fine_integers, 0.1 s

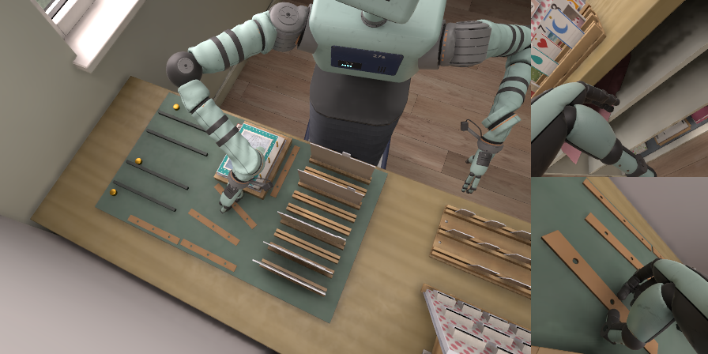R 563 -299 770, -4 -7 -100, 84 -54 0, 8, tips 14 24 91, 15 52 91, 5 37 55. L 287 384 720, -1 0 -100, -100 0 1, 81, tips 13 10 103, 18 -89 104, 3 -90 105. Base. Camera 839 -5 1832, -34 -19 -92, -26 96 -10
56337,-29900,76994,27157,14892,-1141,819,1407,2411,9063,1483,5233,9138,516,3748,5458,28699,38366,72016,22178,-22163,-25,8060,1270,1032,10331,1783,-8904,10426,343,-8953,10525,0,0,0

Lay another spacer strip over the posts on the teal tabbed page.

56370,-29818,78226,27227,14777,-1162,0,1473,2672,8948,1583,4733,8938,518,3754,5454,28719,38336,72032,22179,-22165,-28,8060,1270,1032,10331,1783,-8904,10426,343,-8953,10525,-1,-4,0
